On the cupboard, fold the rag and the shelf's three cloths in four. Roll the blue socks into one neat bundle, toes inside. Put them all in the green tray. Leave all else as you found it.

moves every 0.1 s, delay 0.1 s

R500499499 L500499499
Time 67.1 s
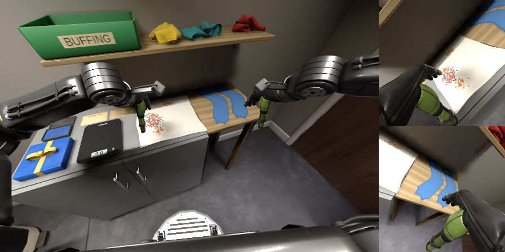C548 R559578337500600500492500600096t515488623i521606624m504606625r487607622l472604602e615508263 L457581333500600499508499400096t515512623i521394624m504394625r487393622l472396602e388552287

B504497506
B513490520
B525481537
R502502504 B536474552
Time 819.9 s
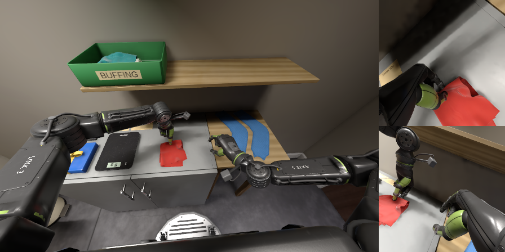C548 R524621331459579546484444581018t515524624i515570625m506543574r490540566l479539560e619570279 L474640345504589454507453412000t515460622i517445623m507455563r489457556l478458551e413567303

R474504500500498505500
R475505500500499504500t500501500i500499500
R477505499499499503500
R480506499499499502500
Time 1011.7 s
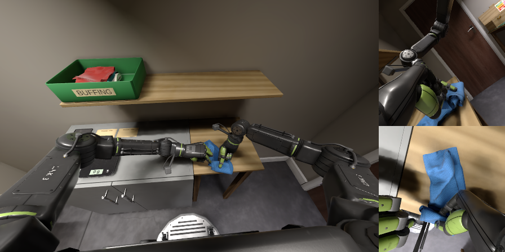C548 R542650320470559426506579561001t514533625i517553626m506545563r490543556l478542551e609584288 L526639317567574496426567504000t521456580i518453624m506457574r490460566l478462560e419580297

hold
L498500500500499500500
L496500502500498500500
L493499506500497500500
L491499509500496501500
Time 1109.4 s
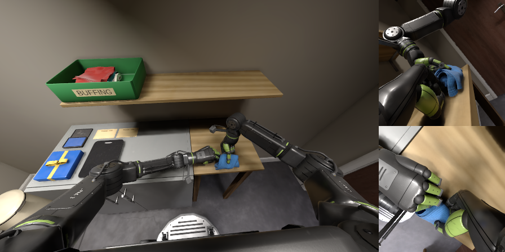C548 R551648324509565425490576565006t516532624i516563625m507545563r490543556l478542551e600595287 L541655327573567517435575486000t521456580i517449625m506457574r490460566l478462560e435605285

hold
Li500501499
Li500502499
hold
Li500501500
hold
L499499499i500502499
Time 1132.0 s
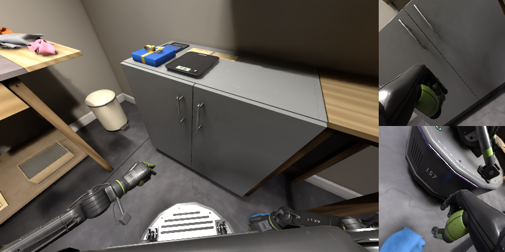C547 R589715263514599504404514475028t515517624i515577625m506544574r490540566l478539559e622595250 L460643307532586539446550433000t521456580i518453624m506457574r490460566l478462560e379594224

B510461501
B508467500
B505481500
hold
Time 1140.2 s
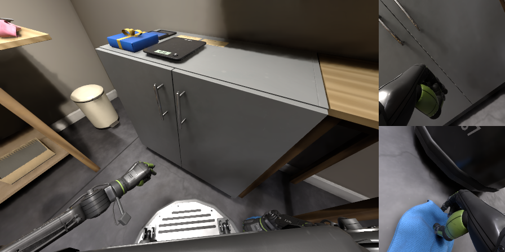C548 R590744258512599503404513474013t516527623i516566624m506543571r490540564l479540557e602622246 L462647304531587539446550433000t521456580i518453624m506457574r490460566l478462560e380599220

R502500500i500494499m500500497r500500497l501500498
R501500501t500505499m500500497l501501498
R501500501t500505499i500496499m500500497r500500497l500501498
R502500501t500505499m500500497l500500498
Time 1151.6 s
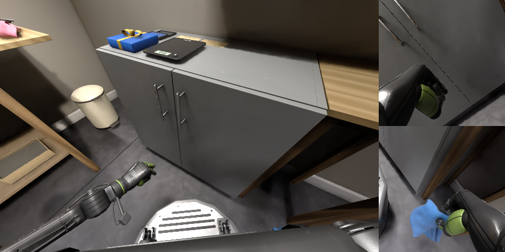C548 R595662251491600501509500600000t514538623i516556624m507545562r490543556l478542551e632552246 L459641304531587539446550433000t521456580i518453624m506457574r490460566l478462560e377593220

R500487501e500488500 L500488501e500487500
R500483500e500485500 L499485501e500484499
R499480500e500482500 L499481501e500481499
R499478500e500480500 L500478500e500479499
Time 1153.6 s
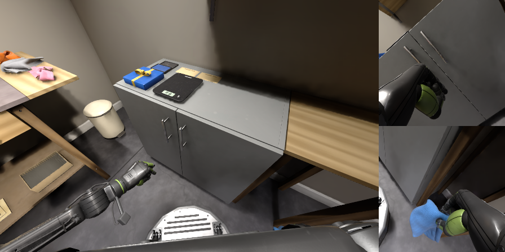C548 R596662250491600501509500600000t514538623i516556624m507545562r490543556l478542551e633551246 L460640304531587539445550433000t521456580i518453624m506457574r490460566l478462560e377593220

R499478500e500480500 L499478500e499479500
R499481500e500483499 L500482500e500482500
R499482501e500483500 L500483501e501482500
R500479501e500480500 L499479501e500480500
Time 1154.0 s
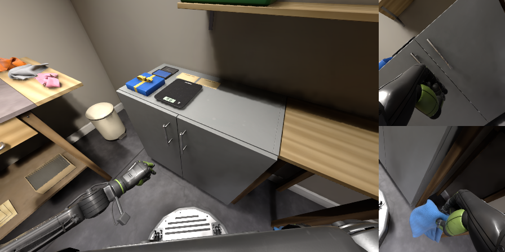C548 R597662251491600501508500600000t514538623i516556624m507545562r490543556l478542551e634551246 L461641303531587539446550432000t521456580i518453624m506457574r490460566l478462560e378593219

R500480500e500482500 L499480501e500481499
R500481501e500483500 L500482500e501482499
R500480500e500481500 L500481501e500480500
R500479501e500481499 L500480501e500480500
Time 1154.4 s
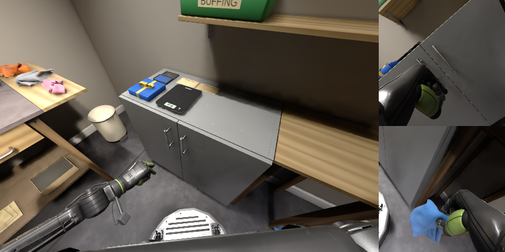C547 R598658254491600501509500600000t514538623i516556624m507545562r490543556l478542551e635548250 L461637307531587539446550433000t521456580i518453624m506457574r490460566l478462560e379590224

R499479501e500480499 L499479501e500480499
R499480501e500481500 L499480500e500480499
R500479500e500481500 L500481500e500480500
R500479500e500481500 L500480501e500480500
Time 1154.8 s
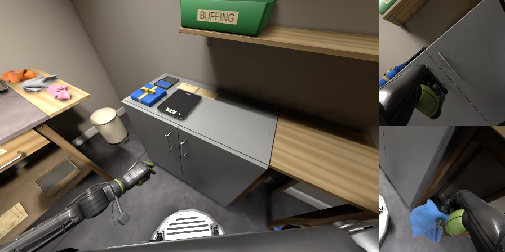C548 R599662253491600501507500600000t514538623i516556624m507545562r490543556l478542551e636552249 L462641304531587539446550432000t521456580i518453624m506457574r490460566l478462560e381594220

R500479501e500481500 L500480501e500480500
R499480500e500481499 L499480501e500480499
R499479501e500481499 L499480501e500480499
R500479501e500480500 L500480500e500480500
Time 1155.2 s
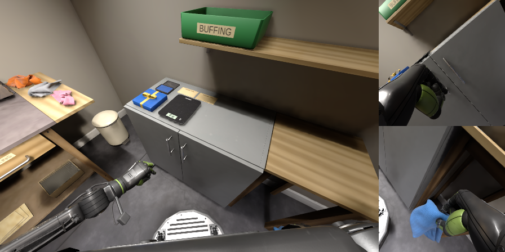C548 R597658256491600501509500600000t514538623i516556624m507545562r490543556l478542551e634549252 L461637309531587539446550433000t521456580i518453624m506457574r490460566l478462560e378591226

R500479501e500481500 L500480500e500480500
R500479500e500481500 L499479501e500480500
R499480500e500481500 L499480501e500481500
R499481500e500482499 L500482501e500482500
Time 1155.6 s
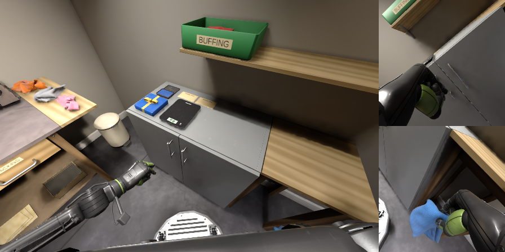C548 R597659251491600501509500600000t514538623i516556624m507545562r490543556l478542551e634550247 L460638305531587539446550433000t521456580i518453624m506457574r490460566l478462560e378592221

R499481501e500482499 L500482501e501482500
R500482501e500483499 L499483501e501481499
R500485501e500486499 L499485501e502482499
R500488501e500489499 L500488500e502487499
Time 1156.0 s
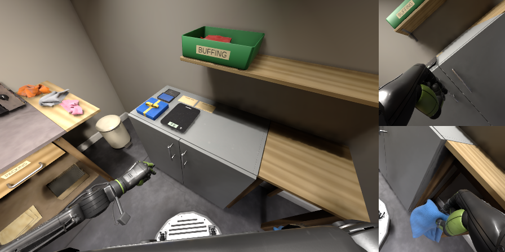C548 R596663252491600501508500600000t514538623i516556624m507545562r490543556l478542551e634553248 L460642304531587539446550432000t521456580i518453624m506457574r490460566l478462560e378595220

R500491500e500492499 L500492500e501492499
R499494501 L499496501e500495500
hold
hold
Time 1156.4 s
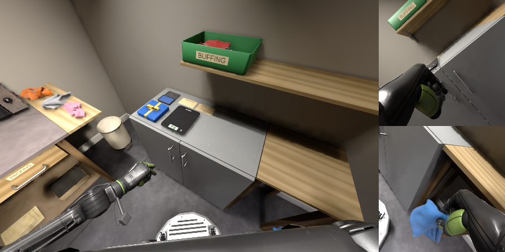C548 R597663250491600501509500600000t514538623i516556624m507545562r490543556l478542551e634552245 L461642304531587539446550433000t521456580i518453624m506457574r490460566l478462560e379594220

hold
hold
hold
R500496500 L499496500
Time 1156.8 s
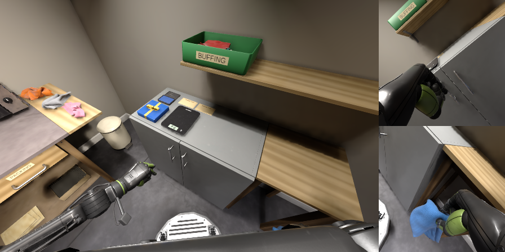C548 R597667254491600501509500600000t514538623i516556624m507545562r490543556l478542551e634556249 L460646307531587539446550433000t521456580i518453624m506457574r490460566l478462560e378598223

R500489500e500491500 L499489500e499490500
R499481501e500483500 L500482501e500483500
R499476501e500477501 L500477501e500478501
R500474501e500476501 L499475501e498477501
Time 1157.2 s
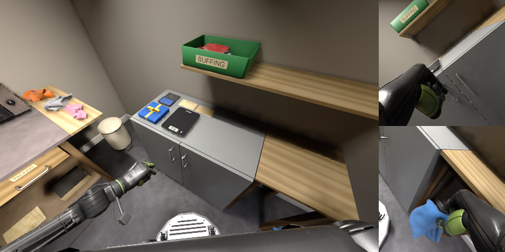C548 R597660253491600501507500600000t514538623i516556624m507545562r490543556l478542551e635551249 L460639304531587540447550432000t521456580i518453624m506457574r490460566l478462560e380592218

R500477501e500478501 L499477501e499479501
R499480500e500482500 L500481500e500481500
R499484500e500485498 L500484500e502483499
R500490500e500491498 L500491501e503488499
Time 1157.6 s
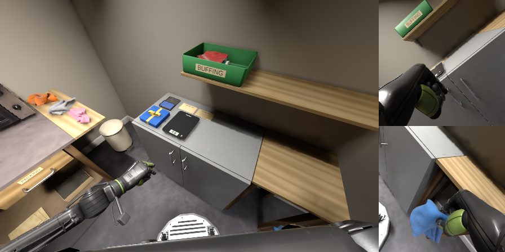C548 R597662253491600501509500600000t514538623i516556624m507545562r490543556l478542551e635552249 L461640307531587539445550433000t521456580i518453624m506457574r490460566l478462560e378594224

Le502496500
L499500500
R499499501
L499498500
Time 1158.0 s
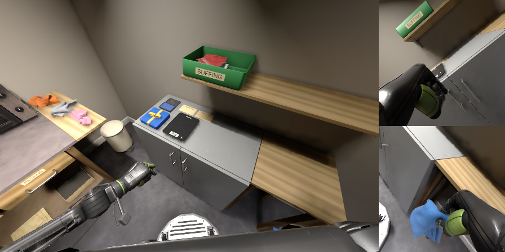C549 R596663251491600501509500600000t514538623i516556624m507545563r490543556l478542551e633552246 L460642304531587539446550433000t521456580i518453624m506457574r490460566l478462560e378594221

hold
hold
B501499497
B502497487
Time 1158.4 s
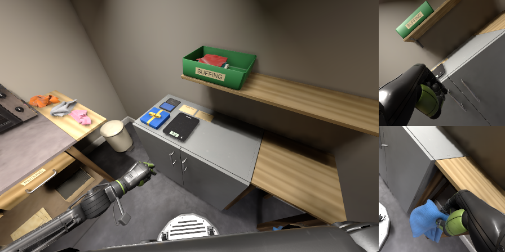C548 R596663251491600501509500600000t514538623i516556624m507545563r490543556l478542551e633552247 L460642305531587539446550433000t521456580i518453624m506457574r490460566l478462560e378593221

B504495474
B506492461
B509490450
B510488440
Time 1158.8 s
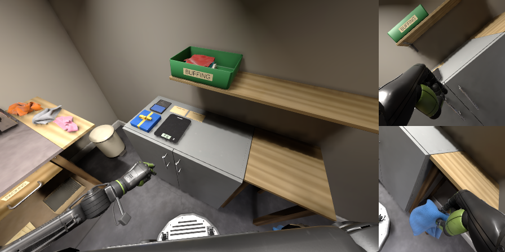C548 R597663248491600501510500599000t514538623i516556624m507545562r490543556l478542551e633552245 L462642304532586539444550434000t521456580i518453624m506457574r490460566l478462560e378594219

B511486433
B511484429
B512484426
B512485427
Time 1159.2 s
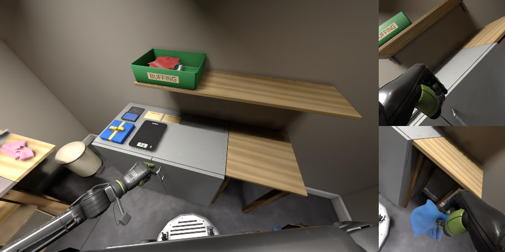C548 R598662248491600501512500599000t514538623i516556624m507545562r490543556l478542551e634551245 L464641306533587538443550435000t521456580i518453624m506457574r490460566l478462560e378592221

B511486431
B510487437
B509488445
B507490455
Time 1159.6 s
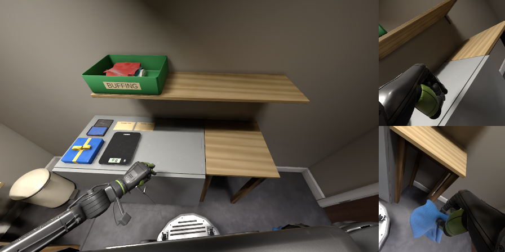C548 R597660251491600501509500600000t514538623i516556624m507545562r490543556l478542551e634549246 L461639304531587539446550432000t521456580i518453624m506457574r490460566l478462560e379591220

B505493467
B503496481
hold
hold
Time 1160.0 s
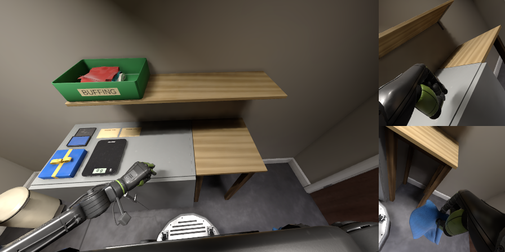C548 R599661250491600501509500600000t514538623i516556624m507545562r490543556l478542551e635550245 L462640303531587539446550433000t521456580i518453624m506457574r490460566l478462560e380592219

hold
hold
hold
hold
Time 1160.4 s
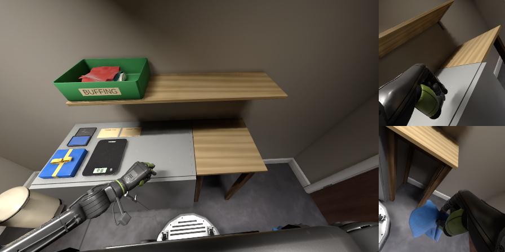C548 R597663253491600501509500600000t514538623i516556624m507545562r490543556l478542551e634552248 L461642306531587539446550433000t521456580i518453624m506457574r490460566l478462560e379594222

hold
hold
hold
hold
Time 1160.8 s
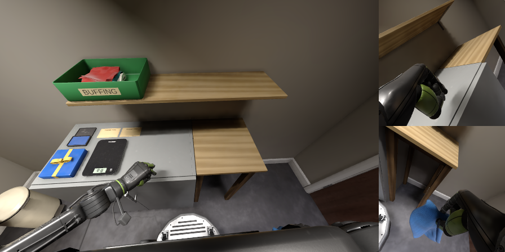C548 R597663253491600501509500600000t514538623i516556624m507545562r490543556l478542551e634552248 L461642306531587539446550433000t521456580i518453624m506457574r490460566l478462560e379594222

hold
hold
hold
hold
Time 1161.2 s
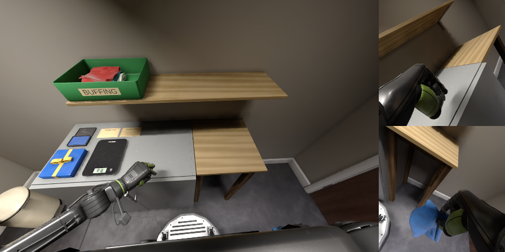C548 R597663253491600501509500600000t514538623i516556624m507545563r490543556l478542551e634552248 L461642306531587539446550433000t521456580i518453624m506457574r490460566l478462560e379594222

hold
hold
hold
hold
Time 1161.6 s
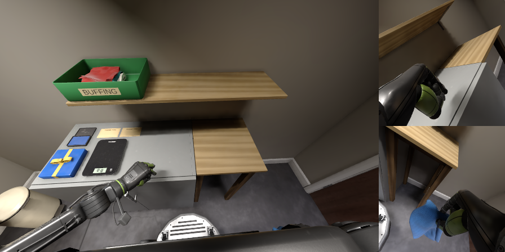C548 R597663253491600501509500600000t514538623i516556624m507545562r490543556l478542551e634552248 L461642306531587539446550433000t521456580i518453624m506457574r490460566l478462560e379594222

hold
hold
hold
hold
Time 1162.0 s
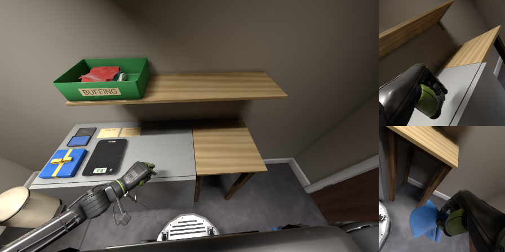C548 R597663253491600501509500600000t514538623i516556624m507545562r490543556l478542551e634552248 L461642306531587539446550433000t521456580i518453624m506457574r490460566l478462560e379594222

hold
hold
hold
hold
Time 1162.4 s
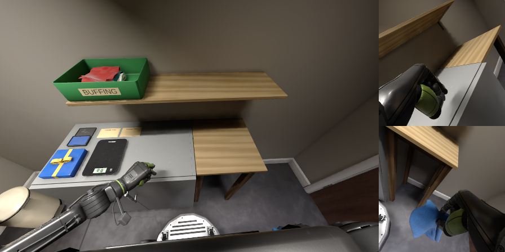C548 R597663253491600501509500600000t514538623i516556624m507545562r490543556l478542551e634552248 L461642306531587539446550433000t521456580i518453624m506457574r490460566l478462560e379594222

R490500505501499504500
R480500511501498508500
R475499514501498511500
R473498514501498512500
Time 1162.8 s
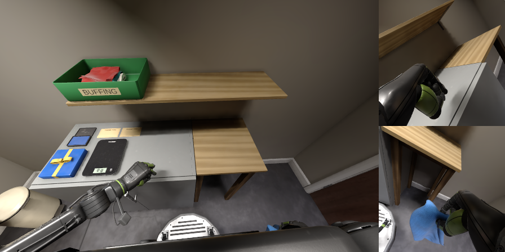C548 R591664256483599502507500600000t514538623i516556624m507545563r490543556l478542551e634553248 L461642306531587539446550433000t521456580i518453624m506457574r490460566l478462560e379594222

R472497515501497512500
R471496515501496512500
R470495515501495512500
R469494514501494513500
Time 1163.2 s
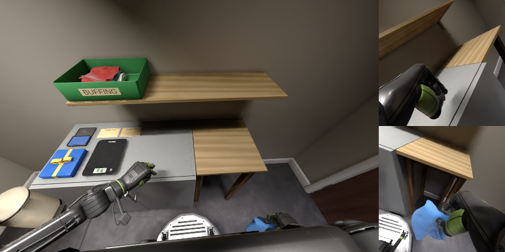C548 R578662262465594502502499600000t514538623i516556624m507545563r490543556l478542551e634555248 L461642306531587539446550433000t521456580i518453624m506457574r490460566l478462560e379594222

R469493514500494513500
R469492514500493512500
R469491514500492511500
R470490513499492511500
